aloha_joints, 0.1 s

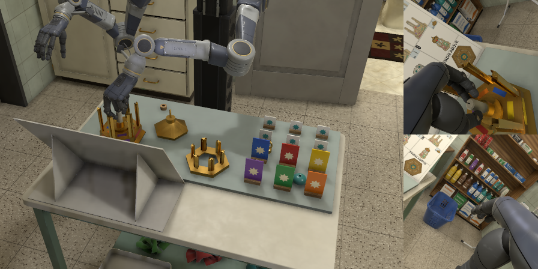R joints 96 32 -45 113 66 -79 -29, 421 -431 1003, 42 5 -90, 90 9 43, 96, tips 15 -12 123, 21 106 124, 4 106 125, -13 107 122, -28 104 102. L joints 4 75 -75 71 46 -69 37, 586 -84 950, 4 4 -100, -88 47 -1, 20, tips 15 -30 124, 23 -65 125, 6 -64 125, -11 -43 56, -22 -41 51. Torso joints 570. Base. Camera 1598 583 1813, -73 -27 -63, -35 94 1
[0.067, 1.308, -1.314, 1.231, 0.804, -1.202, 0.648, 0.20, 0.015, -0.030, 0.124, 0.023, -0.065, 0.125, 0.006, -0.064, 0.125, -0.011, -0.043, 0.056, -0.022, -0.041, 0.051, 1.671, 0.556, -0.777, 1.967, 1.148, -1.384, -0.505, 1.00, 0.015, -0.012, 0.123, 0.021, 0.106, 0.124, 0.004, 0.106, 0.125, -0.013, 0.107, 0.122, -0.028, 0.104, 0.102, 0.570, 0.000, 0.000, 0.000]

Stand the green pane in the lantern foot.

[0.069, 1.307, -1.315, 1.234, 0.803, -1.203, 0.649, 0.30, 0.015, -0.025, 0.124, 0.023, -0.069, 0.125, 0.006, -0.068, 0.125, -0.010, -0.041, 0.062, -0.021, -0.040, 0.056, 1.671, 0.556, -0.777, 1.968, 1.149, -1.384, -0.505, 1.00, 0.015, -0.012, 0.123, 0.021, 0.106, 0.124, 0.004, 0.106, 0.125, -0.013, 0.107, 0.122, -0.028, 0.104, 0.102, 0.570, 0.000, 0.000, 0.000]
